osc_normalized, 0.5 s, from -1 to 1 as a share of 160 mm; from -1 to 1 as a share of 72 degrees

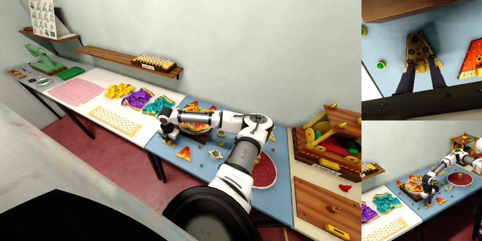R 555 280 823, -1 0 -100, 2 -100 0, 29. Base. Camera 240 37 1450, 59 31 -74, 47 -88 0

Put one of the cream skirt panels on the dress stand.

[0.000, 0.000, 0.000, 0.003, 0.002, 0.000, 1.00, 0.000, 0.000, 0.000]
